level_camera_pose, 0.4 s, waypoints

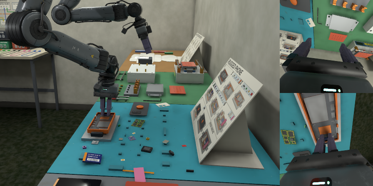R -141 413 1004, -6 100 1, -100 -6 7, 14. L 47 198 1335, 34 94 -3, 7 0 100, 94. Base. Camera 458, 0 31 95, 100 -1 0
R465603501494600501400494507014 L512550584534594497507500600094 B500500500

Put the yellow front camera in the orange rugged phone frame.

R463600502496600500400496507014
